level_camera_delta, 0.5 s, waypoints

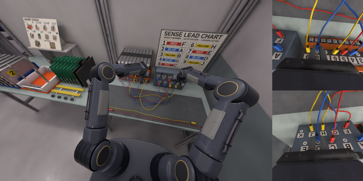R 362 588 594, 9 88 47, -98 0 20, 12. L 62 589 653, 9 87 48, -98 -1 20, 12. Base. Camera 718, 0 77 64, 100 0 0

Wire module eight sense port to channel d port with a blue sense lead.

R505499524500500500488 L504500523500500500488 B499500500
